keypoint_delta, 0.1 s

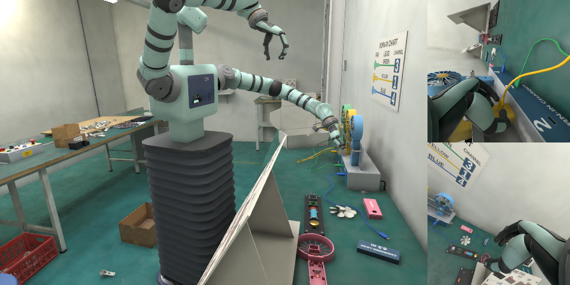R 204 -29 904, -1 100 0, 74 0 -67, 35, tips 12 15 104, 18 63 106, 4 63 105. L 562 383 1132, 53 83 -20, 35 0 94, 10, tips 15 -23 91, 14 -56 92, 6 -36 62. Base. Camera 485, -2 27 96, 100 7 0

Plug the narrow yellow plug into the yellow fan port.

R500500500503500498497500504t500500500i500500500 L499503500511493502508493494t501500500i500500500m500500500
